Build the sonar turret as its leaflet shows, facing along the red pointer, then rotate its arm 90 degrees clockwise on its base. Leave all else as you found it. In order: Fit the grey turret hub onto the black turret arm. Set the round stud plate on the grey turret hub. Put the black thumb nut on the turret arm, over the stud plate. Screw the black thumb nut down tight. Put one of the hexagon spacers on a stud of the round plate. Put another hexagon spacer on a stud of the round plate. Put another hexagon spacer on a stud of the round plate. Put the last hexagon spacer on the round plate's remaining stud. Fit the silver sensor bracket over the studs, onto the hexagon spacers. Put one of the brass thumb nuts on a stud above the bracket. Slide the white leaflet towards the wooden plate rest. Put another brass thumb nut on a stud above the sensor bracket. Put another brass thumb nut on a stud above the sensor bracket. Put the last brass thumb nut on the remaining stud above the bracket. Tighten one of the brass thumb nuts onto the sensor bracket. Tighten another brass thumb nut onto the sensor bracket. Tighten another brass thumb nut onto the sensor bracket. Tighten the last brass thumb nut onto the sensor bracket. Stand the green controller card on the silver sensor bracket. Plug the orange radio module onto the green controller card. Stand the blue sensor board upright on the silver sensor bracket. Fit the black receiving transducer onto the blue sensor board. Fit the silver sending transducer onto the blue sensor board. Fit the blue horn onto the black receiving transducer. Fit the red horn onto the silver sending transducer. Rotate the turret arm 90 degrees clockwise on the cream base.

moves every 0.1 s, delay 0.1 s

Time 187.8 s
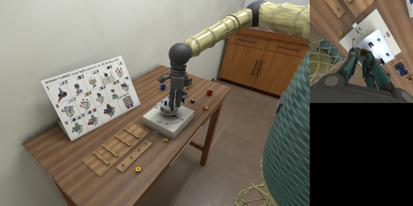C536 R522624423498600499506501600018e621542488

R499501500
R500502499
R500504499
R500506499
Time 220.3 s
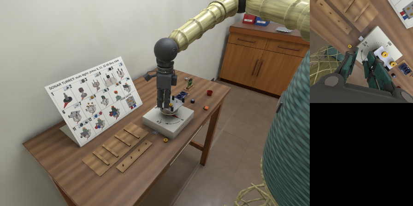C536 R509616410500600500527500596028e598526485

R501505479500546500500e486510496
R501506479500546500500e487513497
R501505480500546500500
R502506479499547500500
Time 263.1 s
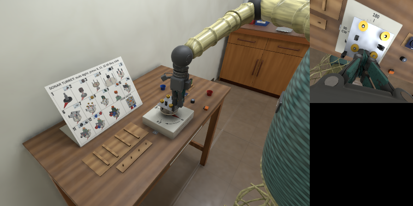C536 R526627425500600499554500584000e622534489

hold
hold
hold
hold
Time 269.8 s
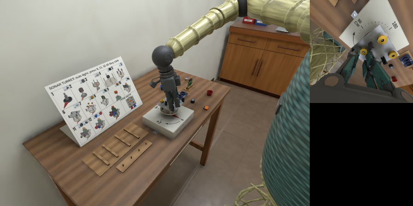C536 R522625423526597496515500599019e602530486

R500500498500509500500
hold
hold
R500500499500501500514
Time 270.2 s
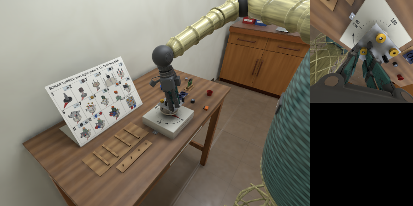C536 R522625422525597494523500597019e603530487

R500500499500501500507e502504501
hold
hold
R500500499500498500500
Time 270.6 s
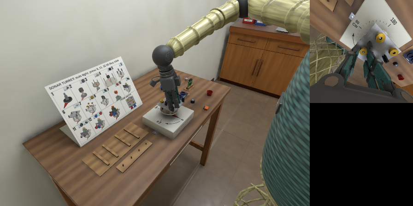C536 R522625422525597494524500597025e603531487

R499500500500492500500
R498500501500485500500
R498500501500482500500
R499500501500481500500
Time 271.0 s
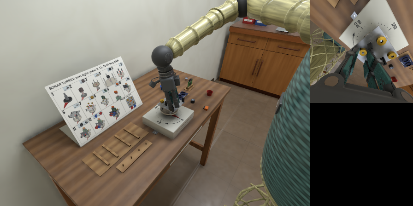C536 R521625423526597499506500600025e601530486

R500500501500481500500
R500500501500481500500e495499499
R500499501500481500500
R500500501500483500500
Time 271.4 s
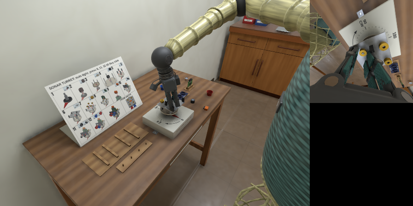C536 R521625424525597505482500598026e599529486

R499500500500489500500
hold
hold
R498500498500499500490
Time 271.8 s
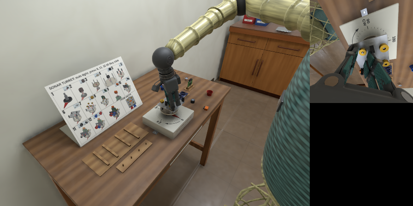C536 R521625424525597508470500595026e599528486

R498500498500499500490
R498500498500499500490
R497500499501499500491
R498500499500500500491
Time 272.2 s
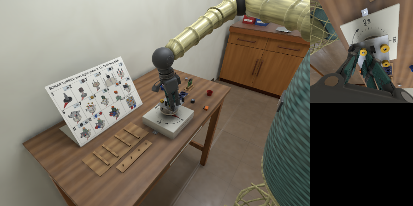C536 R521625424525596508469500595018e598528486

R498500499500500500491
R498500499500501501500
R498500499500505501500
R498500498500510500500
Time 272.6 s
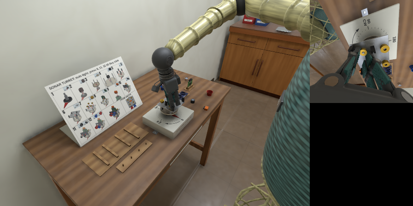C536 R521625424525597508470500595018e598528486

R499500498500512500500
R499500498500512500500e504506501
R500500498500510500500
R501500500500496500500
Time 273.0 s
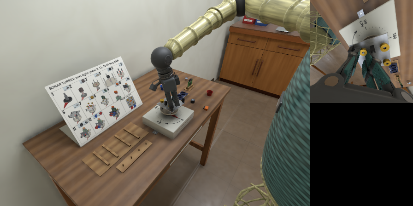C536 R521625423526597504487500599018e599530486

hold
hold
hold
hold
R500499499500500500515
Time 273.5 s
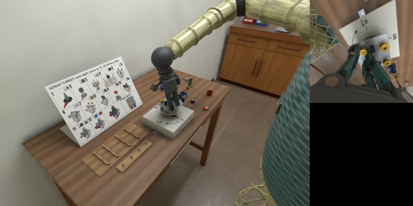C536 R521625424526597505480500598018e599529486

R500500499500500500508
R500500499
hold
hold
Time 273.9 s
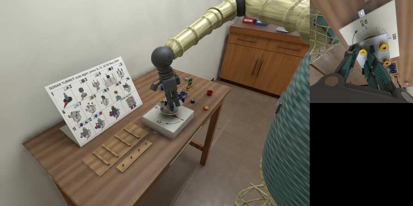C536 R521625424526597505480500598025e599529486

hold
R500496499
R500488499
R501481503500504501500
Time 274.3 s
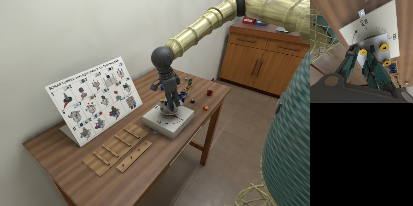C536 R521624424526597505480500598026e599529486

R502478510500513504500
R505484520500523508500
R507497528501531511500e549506507
R507507529501533512500
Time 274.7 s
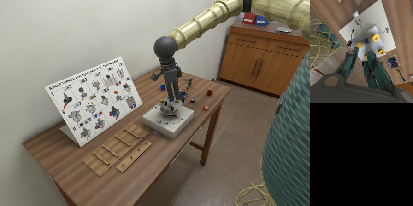C536 R522616430518598500505499600026e615526488

R506510525502528510500
R504507519502521507500
R502504512502515505500
R501502508502511503500
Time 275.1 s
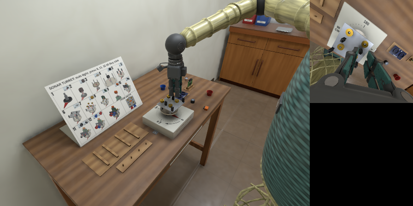C536 R524620439505600498540500592026e626529489

R501502505501507502500
R501502504501505502500
R501501503501504501500
R501500502500503501500
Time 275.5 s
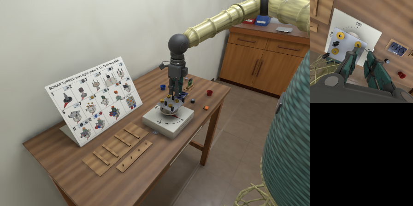C536 R525621442501600499551500586026e630529489

R500500501500502501500
hold
R500500500
hold
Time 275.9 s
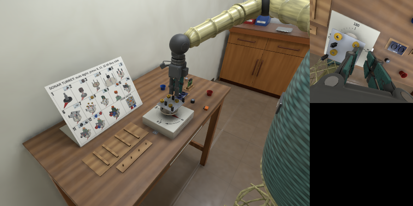C536 R525621443500600500554500584026e631529489

hold
R500500499500500500474
hold
hold
hold
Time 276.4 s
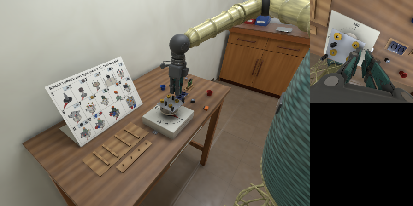C536 R526621443500600500554500584002e631529489

hold
R499505500501499500500
R498512501501497500500
R498514501500497500500
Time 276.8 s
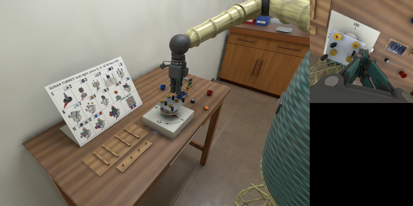C536 R525622443500600500553500585000e631530489

R498513501
R493507505e496505499
R486502510e491503500
R486500504e490501500
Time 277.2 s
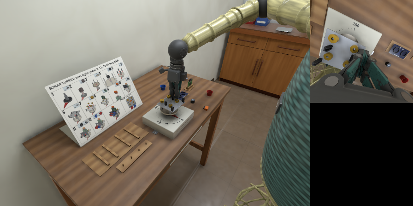C536 R524627444500600500551500586000e629532489

R492500494
R507499487
R519499485
R510499494
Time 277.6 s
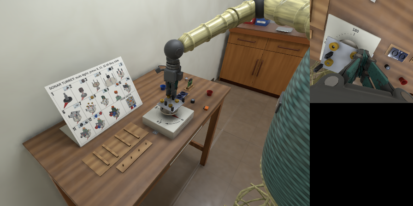C536 R523627444500600500552500586000e628532489

R490499510
R483500510
R490501499
R508500488
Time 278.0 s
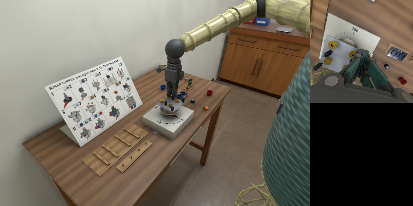C536 R520627446500600500551500586000e625531489

R521499484e514503500
R510498494e510504500
R490498510
R483500511
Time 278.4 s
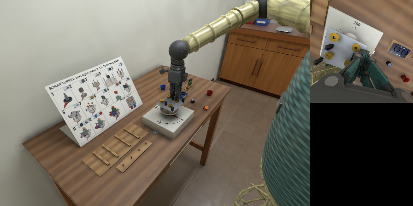C536 R525627443500600500551500586000e629532489

R490501499
R508500487
R520499483
R510499494
